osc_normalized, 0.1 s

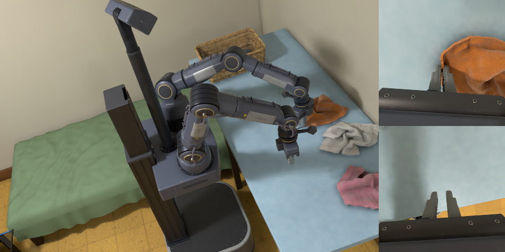R 400 -364 972, 1 0 -100, -17 -99 0, 16. L 597 -69 817, 3 1 -100, 89 45 4, 3. Base. Camera 19 -1312 2201, 4 73 -68, 94 -25 -22

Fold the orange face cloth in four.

[0.000, 0.000, 0.000, 0.000, 0.000, 0.000, 0.71, -0.054, 0.011, 0.033, -0.008, 0.025, -0.015, 0.94, 0.000, 0.000, 0.000]
